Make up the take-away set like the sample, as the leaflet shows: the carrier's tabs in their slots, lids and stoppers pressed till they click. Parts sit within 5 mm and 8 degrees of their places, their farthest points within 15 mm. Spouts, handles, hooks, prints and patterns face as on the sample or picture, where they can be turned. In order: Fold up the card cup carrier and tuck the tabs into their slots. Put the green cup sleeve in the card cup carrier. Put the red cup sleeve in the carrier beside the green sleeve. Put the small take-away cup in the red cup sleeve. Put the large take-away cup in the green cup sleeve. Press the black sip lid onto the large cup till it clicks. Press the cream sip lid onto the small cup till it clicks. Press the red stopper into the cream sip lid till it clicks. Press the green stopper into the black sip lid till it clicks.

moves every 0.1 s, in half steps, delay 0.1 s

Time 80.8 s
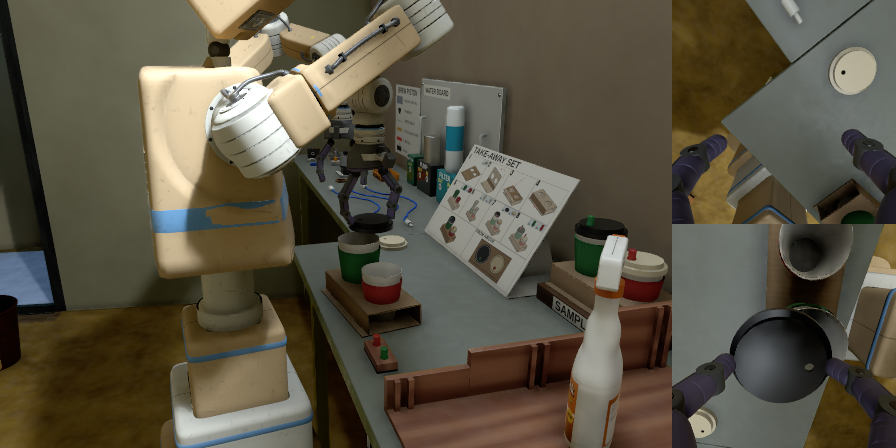C519 R517584511500600500409500459072t500453646i500541646e531495462 L503582587500600499593500463094t500556646i500445647e460494614

R468518479
R475524485
R486522492
R495520495
R499518496
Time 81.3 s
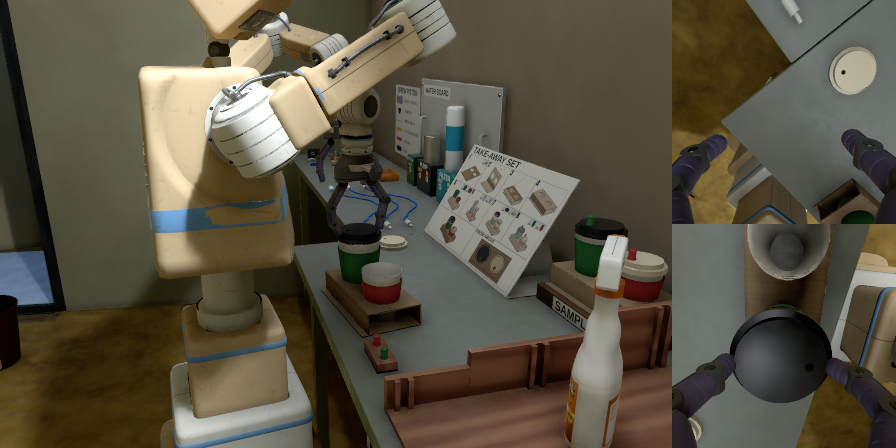C519 R511590509500600500408500460072t500453646i500541646e532499463 L503582587500600499593500463094t500556646i500445647e460494614

R499516498
R499518498
R499524498
R499528496
R499530496
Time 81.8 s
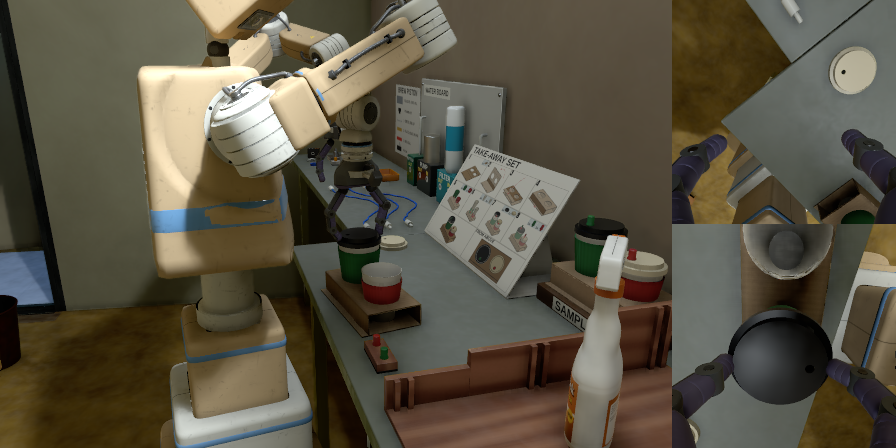C519 R511592509500600501408500460073t500452646i500542644e533500463 L503582587500600499593500463094t500556646i500445647e460494614

hold
R501498498500500500500
hold
R499502498
hold
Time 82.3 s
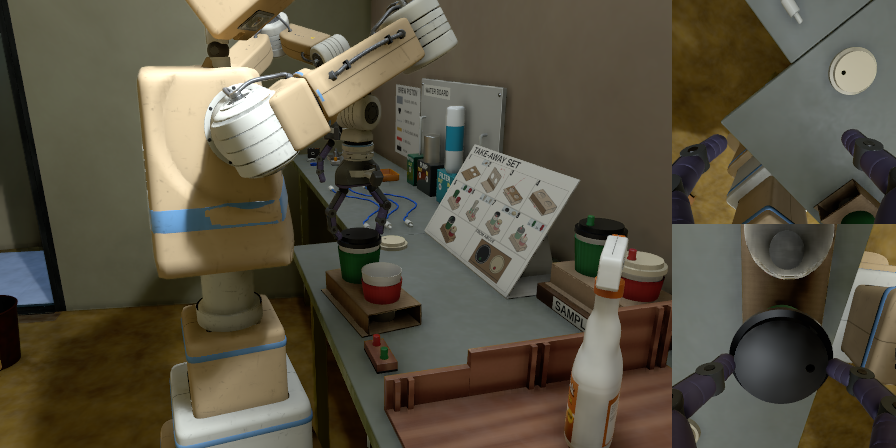C519 R512592509499600501408499460073t500453646i500542646e533500463 L504582587500600499593500463094t500556646i500445647e460494614

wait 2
R499500498
R499498498
R499496498
hold
R499500496
Rt500502500i500496500
R499498498t500499500i500499500
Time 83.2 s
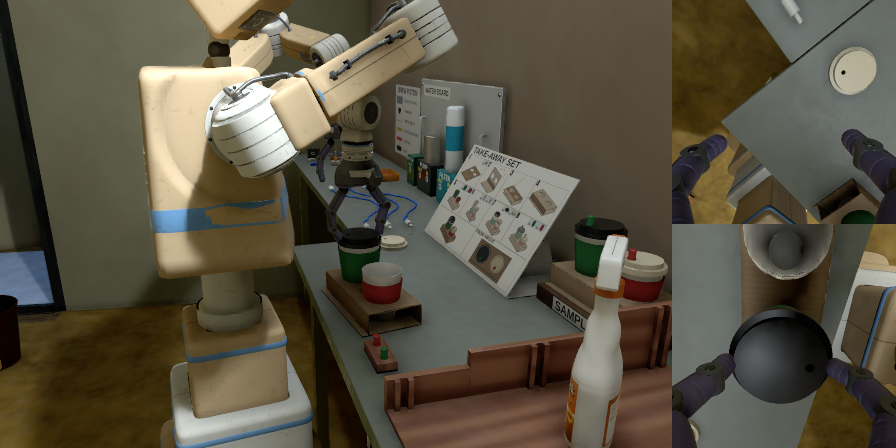C519 R511591509499600501408500460073t500453646i500541646e533500463 L503582587500600499593500463094t500556646i500445647e460494614

R499492498t500498500i500502500
R499482498t500496500i500505500
R499466498t500493500i500511500
R499450498t500495500
R499448498t500499500i500506500
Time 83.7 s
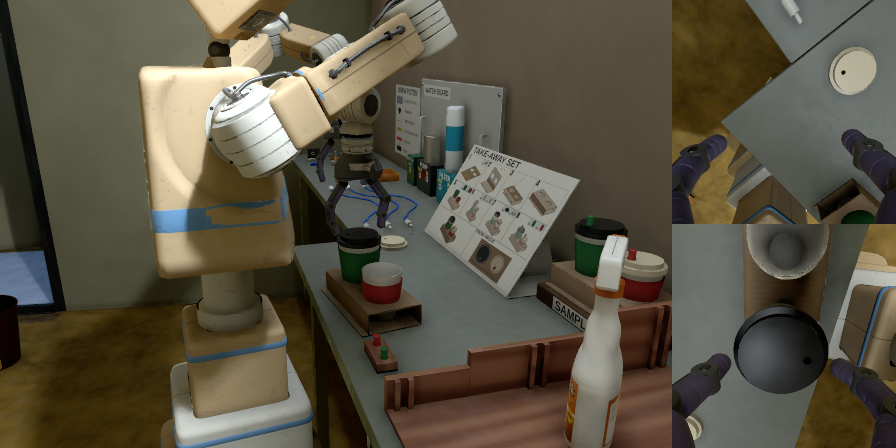C519 R511585509499600501408500460088t500446646i500550646e532496462 L503582587500600499593500463094t500556646i500445647e460494614

R499456498
R499474498 L499498498
Rt500501500
R499496496
hold
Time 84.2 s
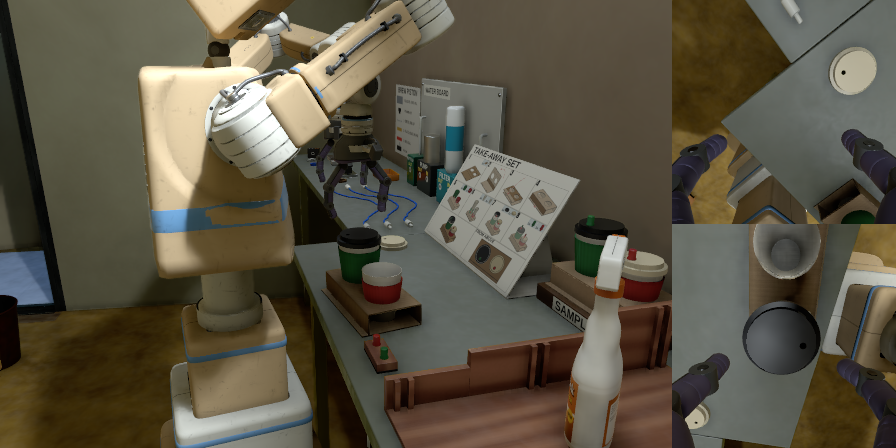C519 R511579509499600501408500460088t500447646i500552646e531493460 L503582587500600499593500463094t500556646i500445647e460494614

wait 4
R499500496
hold
hold
hold
B499499497
B495495488
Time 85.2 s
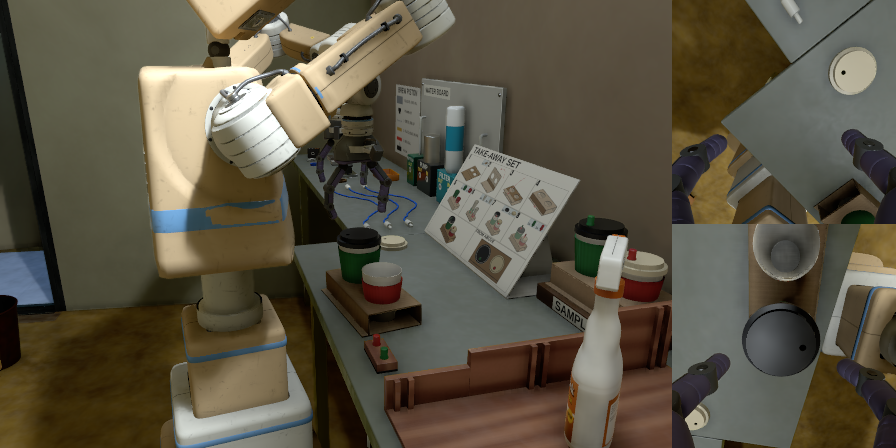C519 R511580508499600501408500460088t500447646i500552646e531493459 L504582587500600499593500463094t500556646i500445647e460494614

B489490475
B483485461
B479481449
B474477439
B470473430
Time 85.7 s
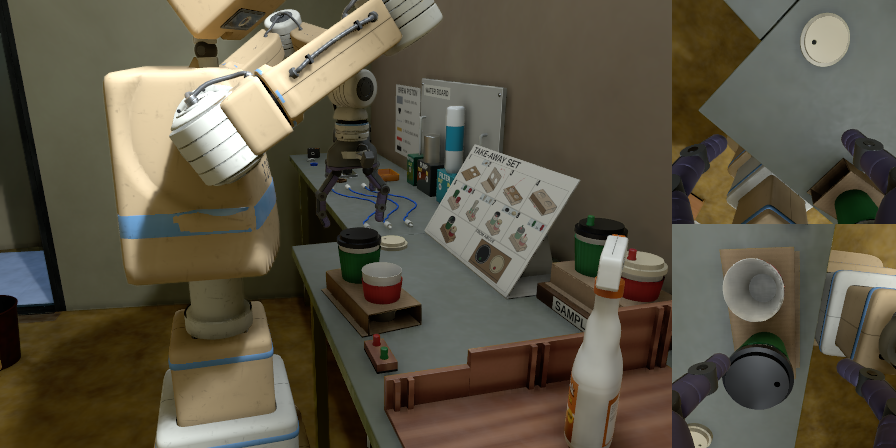C519 R507580488499600501403500474088t500447646i500552646e519493437 L511582567500600499586500450094t500556646i500445647e473494600

B467471425
B466471421
B465470419
B466471423
B467472426
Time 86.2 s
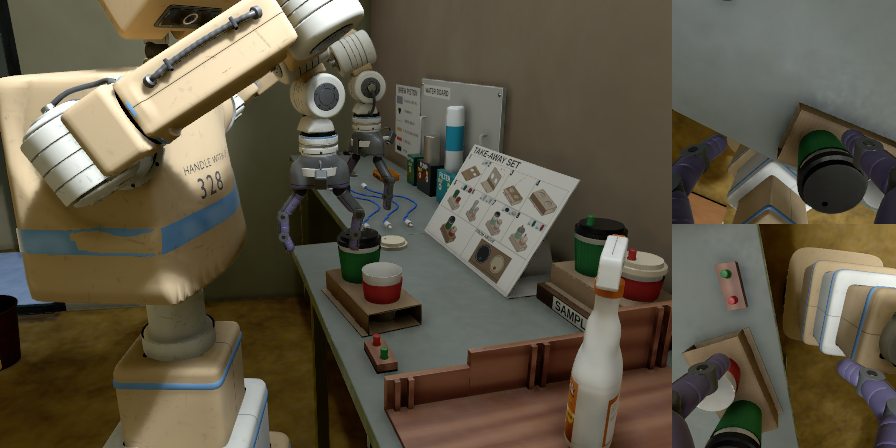C519 R492580453500600501400500502088t500447646i500552646e490493401 L517582528499600500569500428094t500556646i500445647e489494571

B471475433
B476479443
B480482453
B486487466
B492492480
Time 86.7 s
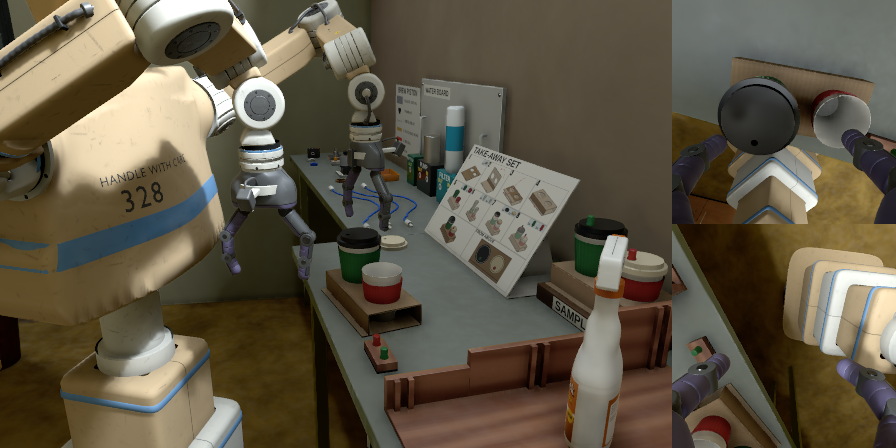C519 R476580431500600501402500521088t500447646i500552646e464493381 L515582500499600500554500416094t500556646i500445647e496494548

hold
hold
hold
hold
hold
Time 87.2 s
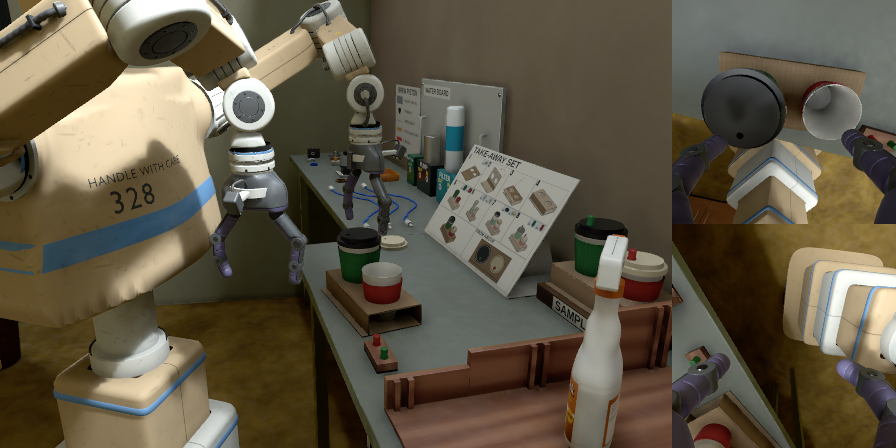C519 R475580431500600501403499522088t500447646i500552646e462493380 L515582499499600500553500415094t500556646i500445647e496494546

hold
hold
hold
L498486501500498500500t500493500i500505500
L499476510500496500500
L506486539500494500500t500495500i500505500
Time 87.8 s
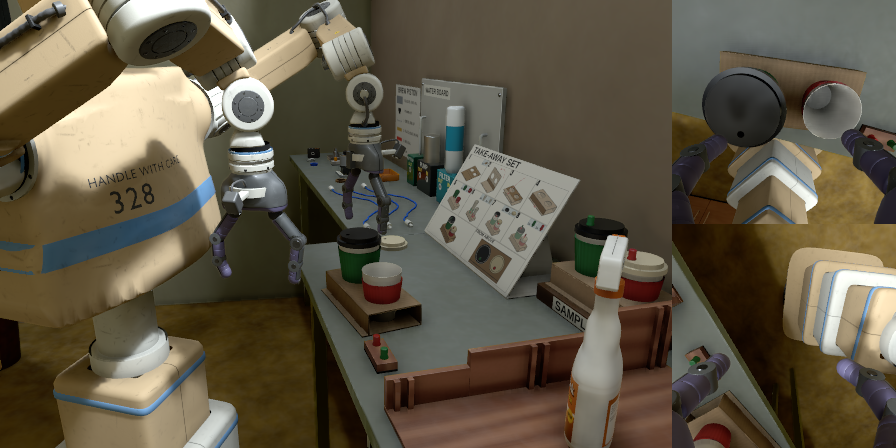C519 R475580430500600501402500522088t500447646i500552646e462493380 L515581499499600499554500416089t500553646i500447647e495493547

L512506570500490500500i500505500
L517524590500488500500
L521534601502488499500t500499500
L521540605502488499500t500501500i500502500e476540560
L521540605502488499500i500503500e473540555
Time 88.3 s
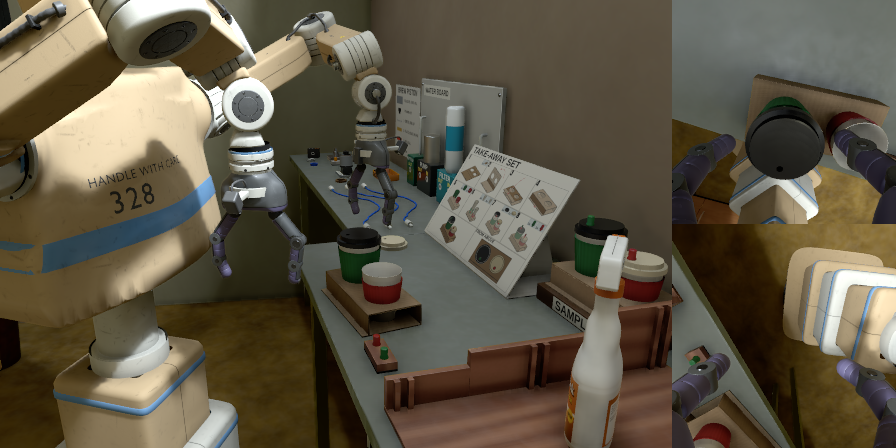C519 R475580431500600501402500522088t500447646i500552646e462493379 L519585519499600499561500421080t500549646i500452647e489502563

L520538603502490499500t500499500e475540547
L520538603502490499500t500498500i500499500e474538543
L522538603501488498500
L523538606502488499500i500498500
L522538603502488499500
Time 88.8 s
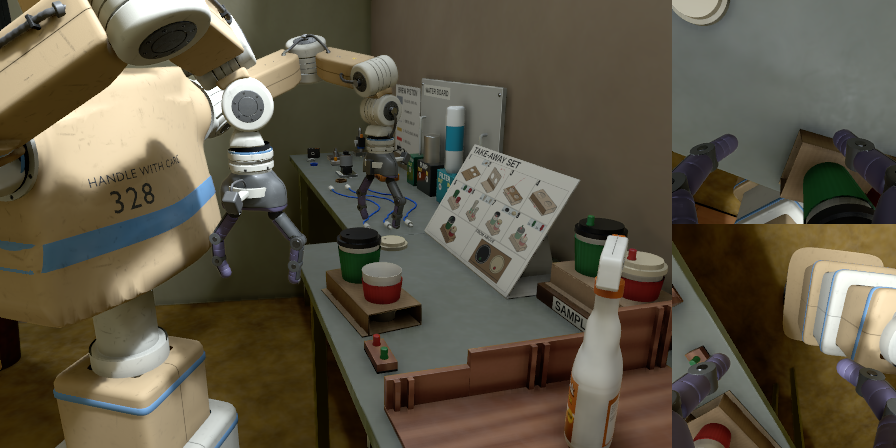C519 R475580430500600501402500522088t500447646i500552646e462493379 L525596546499600499569500428079t500548646i500453647e482512574

L523538606502488499500e491542518
L522538603502488499500e497538512
L522538603502488499500e505534503
L522534595503490497500e514530495
L520530586503490497500e519528491
